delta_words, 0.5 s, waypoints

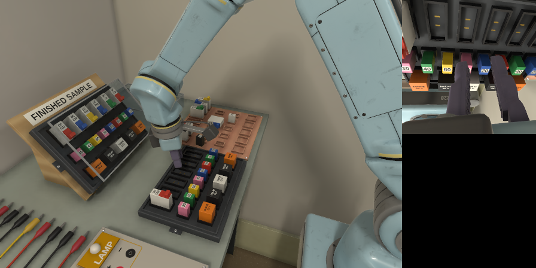R -49 406 476, 17 99 4, 0 -4 100, 22. Base. Camera 1351, 1 57 82, 100 -1 0

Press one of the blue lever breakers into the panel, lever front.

R right 56 down 13 away 118 tipaway 4 ccw 30 tipright 14 open 9
